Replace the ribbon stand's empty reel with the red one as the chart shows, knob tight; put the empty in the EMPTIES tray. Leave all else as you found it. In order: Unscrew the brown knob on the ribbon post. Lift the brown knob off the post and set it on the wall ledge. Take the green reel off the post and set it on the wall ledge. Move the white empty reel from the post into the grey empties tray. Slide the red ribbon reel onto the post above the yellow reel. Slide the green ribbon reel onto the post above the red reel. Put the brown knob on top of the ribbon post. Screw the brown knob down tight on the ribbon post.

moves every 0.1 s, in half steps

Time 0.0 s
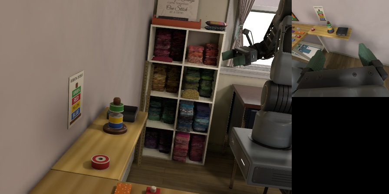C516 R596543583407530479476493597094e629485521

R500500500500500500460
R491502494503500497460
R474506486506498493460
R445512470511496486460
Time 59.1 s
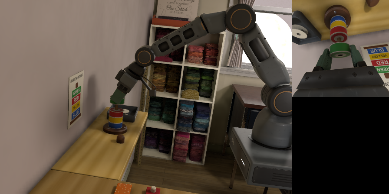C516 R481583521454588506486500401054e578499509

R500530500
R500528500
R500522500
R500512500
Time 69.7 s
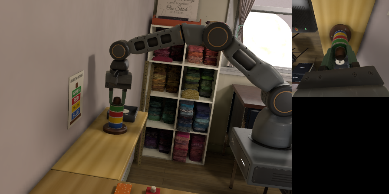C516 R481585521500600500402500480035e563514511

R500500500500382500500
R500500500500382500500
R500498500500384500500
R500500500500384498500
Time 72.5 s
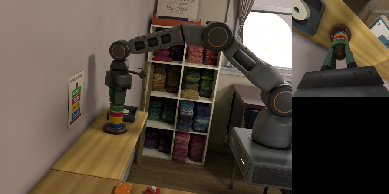C516 R482585521501600500554500416027e563514511

R500500500500616502500
R500500500500618502500
R500500500500618502500
R500500500500616502500
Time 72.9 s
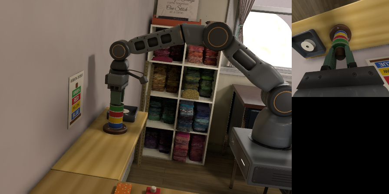C516 R482585521500600500469500405027e563514511

R500500500500618502500
R500500500500618502500
R500500500500618502500
R500500500500618502500
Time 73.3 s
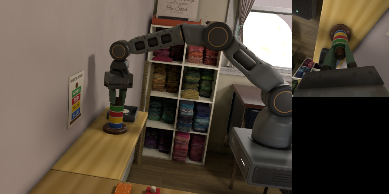C516 R482585521500600500407500464027e563514511

R500500500500618502500
R500500500500618502500
R500500500500616502500
R500500500500608502500
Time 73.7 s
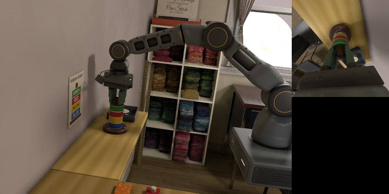C516 R482585521501600500414501550027e562515511

R500500500500568502500
hold
hold
hold
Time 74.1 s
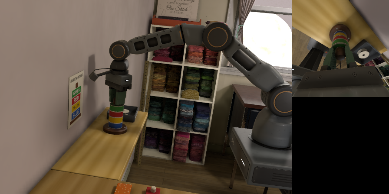C516 R481585521501600500432501574027e563515511

R500500500500496502510
R500500500500486502508
R500500500500450500500
R500500500502412500500
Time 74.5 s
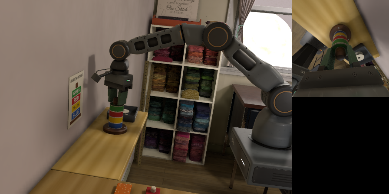C516 R482585521500600500420500560037e563514511

R500500500502392500500
R500498500500386500500
R498498502500384500500
R498500502500382498500
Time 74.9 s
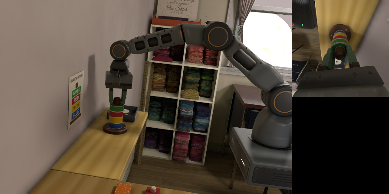C516 R481585521500600500405500469035e563514511

R500500500500382498500
R500500500500384500500
R502500500500384500500
R500500500500382498500
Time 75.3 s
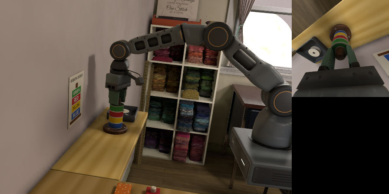C516 R482585521500600500465500406035e563514511

R500500500500382498500
R500500500500384498500
R500500500500384500500
R500500500500382500500
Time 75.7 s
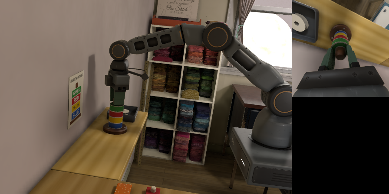C516 R481585521500600500551500414035e562515511

R500500500500382500500
R500500500502384500500
R500500500502384500500
R500500500500382498500
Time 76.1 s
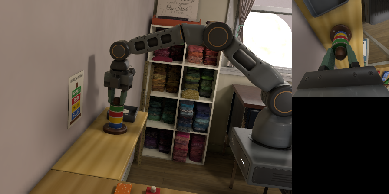C516 R481585521500600500599500485035e563514511

R500500500500382498500
R500500500500384500500
R500500500500388500500
R500500500500400500488
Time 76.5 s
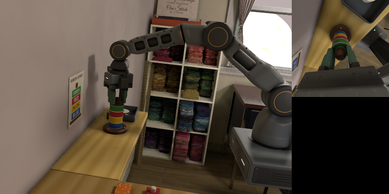C516 R481585521500600500576500565035e563514511

R500500500500434500500
R500498500500480500500
R500500500500540500500
R500500500500590500500
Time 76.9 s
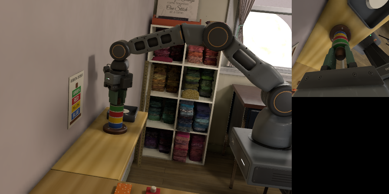C516 R481585521500600500578500563027e563514511

R500500500500614500500
R500500500500618502500
R500500500500618502500
R500500500500618502500
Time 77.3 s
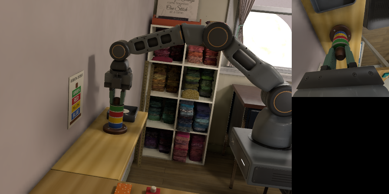C516 R482585521500600500598500479027e563514511

R500500500500616502500
R500500500500618502500
R500500500500618502500
R500500500500618502500
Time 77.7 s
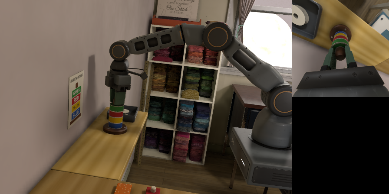C516 R482586521500600500545500411027e563514511

R500500500500616500500
R500500500500616500500
R500500500500616502500
R500500500500618502500
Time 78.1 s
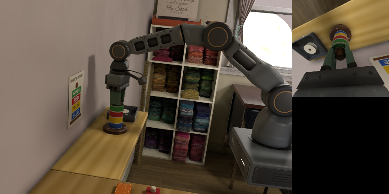C516 R482586521500600500459500409027e563514511

R500500500500618502500
R500500500500618502500
R500500500500616502500
R500500500500618502500
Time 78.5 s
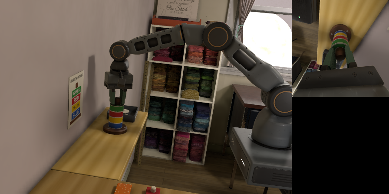C516 R482586521500600500403500475027e563514511

R500500500500618502500
R500500500500616502500
R500500500500618502500
R500500500500608502500
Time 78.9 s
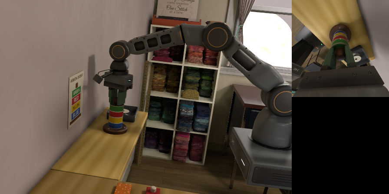C516 R481586521501600500419500559027e562515511

R500500500500566502500
R500500500500522502500
hold
hold
R500500500500496500510
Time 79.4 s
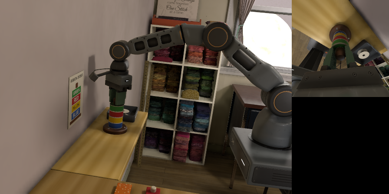C516 R481586521500600500432500574027e563514511

R500500500500486500508
R500500500502450500500
R500500500502412500500
R500500500500392500500
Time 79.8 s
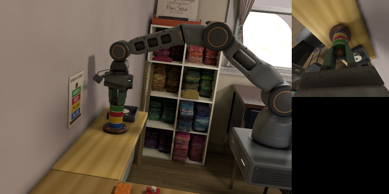C516 R481586521500600500415500553029e563514511

R500498502500386500500
R500498502500382500500
R500500500500382500500
R500500500500382498500
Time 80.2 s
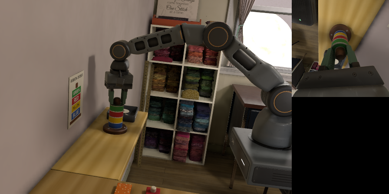C516 R482586521500600500409500459035e563514511

R500500500500382498500
R500500500500382500500
R500500500500384500500
R500500500500384498500
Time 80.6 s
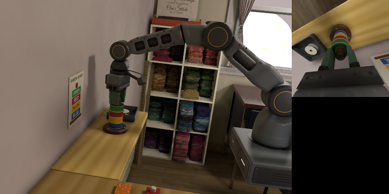C516 R482586521500600500475500403035e563514511

R500500500502382498500
R500500500500382500500
R500500500500384500500
R500500500500384500500
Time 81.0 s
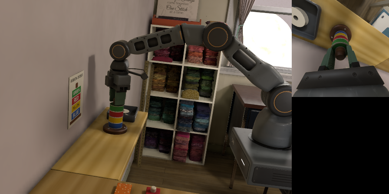C516 R481586521500600500560500420035e563515511

R500500500500384498500
R500500500502384500500
R500500500500382500500
R500498500500382498500
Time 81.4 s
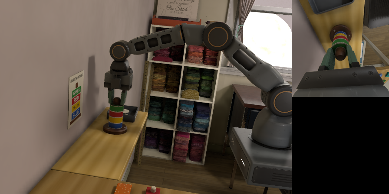C516 R481586521500600500599500485035e563514511

R500500500500384500500
R500500500500388500500
R500500500500400500485
R500500500500434500500
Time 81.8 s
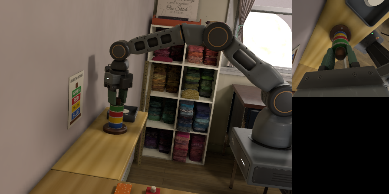C516 R481585521500600500575500566035e563514511

R500500500500472500500
hold
hold
R500500500500500500500
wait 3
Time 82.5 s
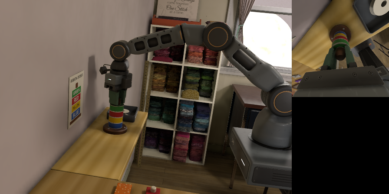C516 R482586521500600500560500580027e563514511

R500500500500548500500
R500500500500598500500
R500500500500616500500
R500500500500616502500
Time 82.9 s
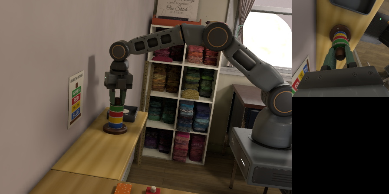C516 R482586521500600500597500523027e563515511

R500500500500616502500
R500500500500618502500
R500500500500618502500
R500500500500618502500
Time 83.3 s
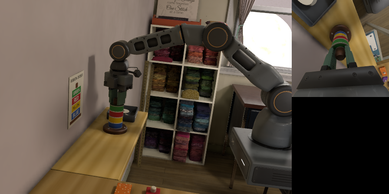C516 R482586521501600500579499439027e562515511

R500500500500616502500
R500500500500612502500
R500500500500584502500
R500500500500496500500
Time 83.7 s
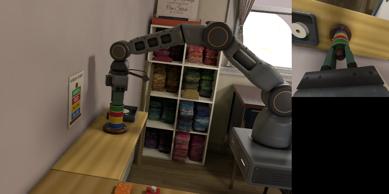C516 R482586521500600500526500403027e563514511

hold
hold
hold
hold
R500500500500512500500
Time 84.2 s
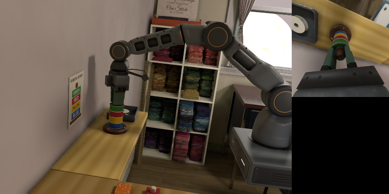C516 R482586521500600500538500407027e563514511

R500500500500526500500
R500500500500534500500
R500500500500532500500
R500500500500522500500
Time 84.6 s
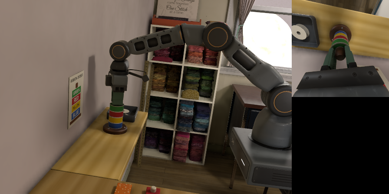C516 R481586521500600500519500402027e563515511

hold
hold
R500500500500502500510
R500500500500502500509
hold
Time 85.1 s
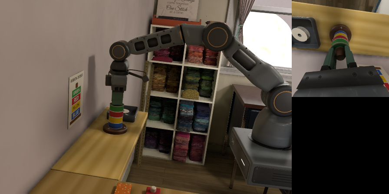C516 R481586521500600500515500401027e563515511

hold
hold
hold
R500498500500500500524
R500486500
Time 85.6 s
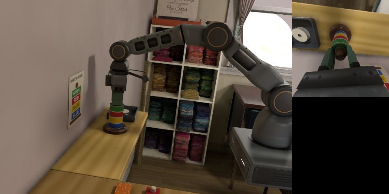C516 R481586521500600500515500401036e563515511

R500472500
R504452501
R508438500501500504500
R521438496503500513500
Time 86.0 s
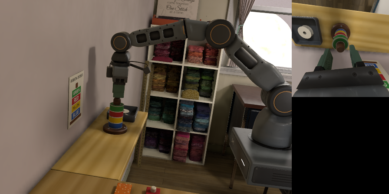C516 R482578521500600500515500401049e565511511

R538446494504500521500
R548456494503500525500
R548466494502500527500
R538478494504500521500
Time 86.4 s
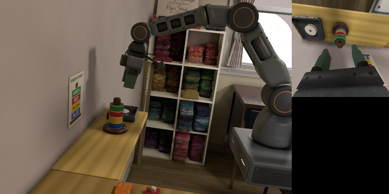C516 R492566519480598502514505401060e582496508

R524486495503500513500
R511494498
hold
R500500500500500500500
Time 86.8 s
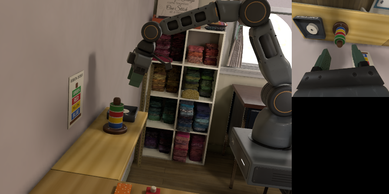C516 R495564519475597504514508401060e588492508

hold
hold
hold
hold
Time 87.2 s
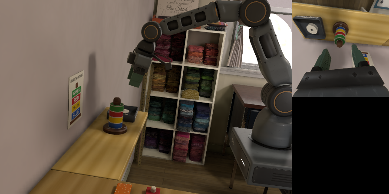C516 R495564519474597504513508401060e588492508

hold
hold
hold
hold
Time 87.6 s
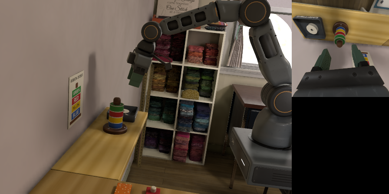C516 R495564519474597504513508401060e588492508

done
